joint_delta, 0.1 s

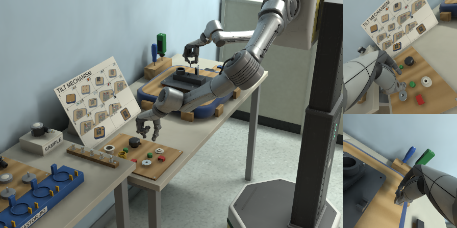R joints 22 30 -42 99 10 -64 54, 641 -173 111, 4 10 -99, 100 0 4, 0, tips 18 42 122, 19 61 124, 7 47 72, -11 45 65. L joints -12 77 -31 103 28 -21 51, 447 574 100, 0 0 -100, -100 -1 0, 15, tips 15 -29 134, 16 -72 135, 7 -47 80, -11 -43 71. Torso joints 869. Base. Camera -458 1999 1116, 43 -77 -48, -87 -49 0

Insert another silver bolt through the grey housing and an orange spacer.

R539453487464489485514501t500502499i500497498m500501500r500500500 L499500501501500500500501t500500500i500500500m499500500r500500500 B500500500
